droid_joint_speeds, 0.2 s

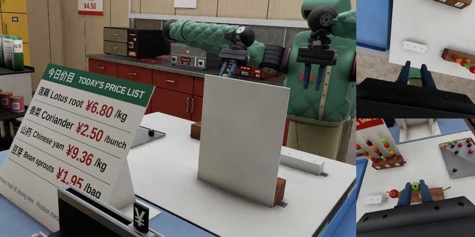R joints 118 63 -104 134 62 -78 -101, 690 -266 274, 71 -6 -71, -7 -100 0, 22. L joints 107 33 -90 102 -74 96 -121, 744 58 290, 0 0 -100, -16 -99 0, 28. Torso joints 611. Base. Camera 1923 207 476, -84 -46 -28, -49 87 5

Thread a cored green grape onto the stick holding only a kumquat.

[0.00, 0.00, -0.16, 0.04, -0.13, 0.08, 0.09, 0.81, 0.00, 0.00, 0.00, -0.01, 0.01, 0.01, 0.00, 0.75, -0.006, 0.000, 0.000, 0.00]
